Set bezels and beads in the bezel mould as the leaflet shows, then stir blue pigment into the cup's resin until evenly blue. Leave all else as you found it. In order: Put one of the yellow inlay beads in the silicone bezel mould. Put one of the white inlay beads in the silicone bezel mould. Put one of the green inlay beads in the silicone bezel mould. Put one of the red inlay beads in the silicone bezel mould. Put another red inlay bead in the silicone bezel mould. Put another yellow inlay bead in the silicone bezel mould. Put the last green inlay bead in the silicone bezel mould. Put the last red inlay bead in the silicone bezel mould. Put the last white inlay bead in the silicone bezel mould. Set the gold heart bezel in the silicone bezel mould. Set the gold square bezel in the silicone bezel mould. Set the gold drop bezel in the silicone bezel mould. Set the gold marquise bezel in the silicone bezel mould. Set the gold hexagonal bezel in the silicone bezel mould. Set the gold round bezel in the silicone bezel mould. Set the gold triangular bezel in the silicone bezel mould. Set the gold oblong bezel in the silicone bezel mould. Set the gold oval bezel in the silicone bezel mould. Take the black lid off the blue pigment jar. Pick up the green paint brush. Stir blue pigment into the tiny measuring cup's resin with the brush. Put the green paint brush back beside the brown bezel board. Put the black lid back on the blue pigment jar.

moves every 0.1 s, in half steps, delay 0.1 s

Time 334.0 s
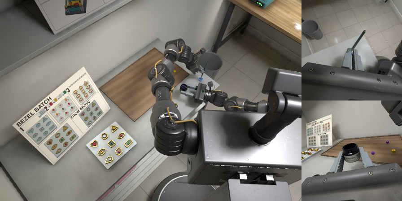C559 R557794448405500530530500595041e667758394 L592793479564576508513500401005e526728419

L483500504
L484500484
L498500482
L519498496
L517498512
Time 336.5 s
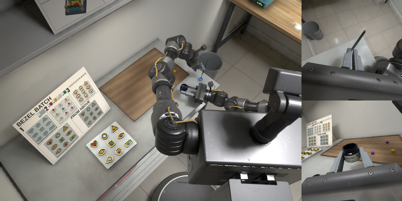C559 R558794448405500530530500595041e667758394 L592788480564577508513500401005e523727420

hold
hold
hold
hold
hold
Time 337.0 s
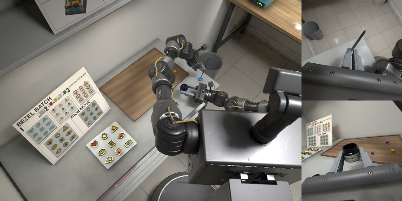C559 R558794448405500530530500595041e667758394 L592788480564577508513500401005e523727420

hold
hold
L481472490512510501500
L460450477528522503500
L426450460547538509500e375542462
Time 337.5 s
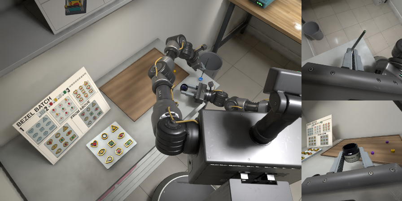C559 R558794448405500530530500595041e667758394 L590785479563577510510505401005e516729418

L402470443561550513500
L386486439567556516500
L384496441568560518500
L386506439570560522500
L393514434568560524500
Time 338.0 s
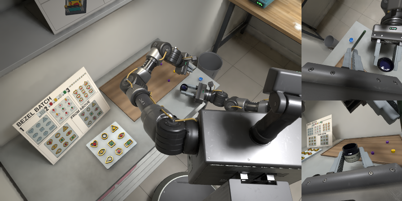C559 R558794448405500530530500595041e667758394 L565779466560576524466551421005e482737403

L398522426567558528500
L402528421569558530500
L413536414569558532500
L421540411567558534500
L430546404566556536500
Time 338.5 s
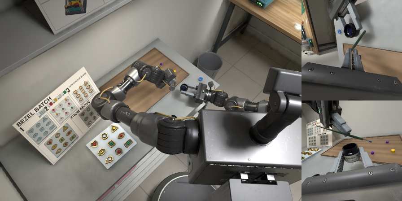C559 R558794448405500530530500595041e667758394 L542786448556573538426565484005e456737377

L439550401566556538500
L445550397566554542500
L447552397566552544500
L450560404563550545500
L457570419556544542500
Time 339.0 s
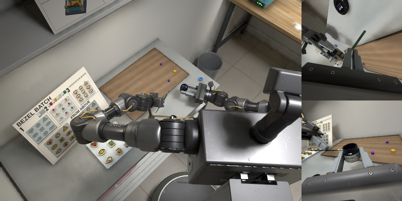C559 R558794448405500530530500595041e667758394 L528798423553567552417527549005e442733348

L472578447539530529500
L487578474519514514500
L497554494508504505500
L500528500502500502517
hold
